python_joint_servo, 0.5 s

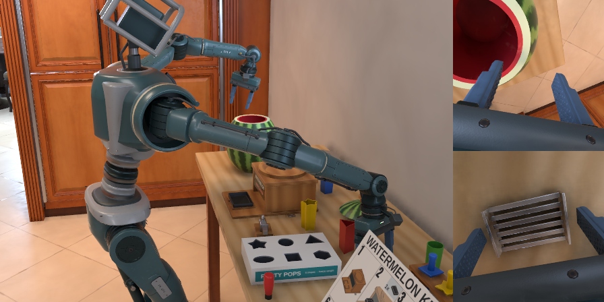R joints 80 52 -111 52 -87 62 -100, 529 -522 31, 3 -16 -99, -98 -22 0, 110. L joints 116 34 -128 62 -67 94 64, 546 347 274, -18 18 -97, -68 68 26, 60. Torso joints 433. Base. Camera -339 -1420 750, 40 86 -33, 91 -42 -1
right.servo_j([1.397, 0.903, -1.936, 0.906, -1.511, 1.083, -1.741])
right.gripper.move(0.110)
left.servo_j([2.019, 0.589, -2.239, 1.081, -1.162, 1.647, 1.114])
left.gripper.move(0.060)
torso.move(0.433)
base.move(0.000, 0.000, 0.000)

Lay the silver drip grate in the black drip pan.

right.servo_j([1.393, 0.900, -1.935, 0.901, -1.510, 1.079, -1.743])
right.gripper.move(0.108)
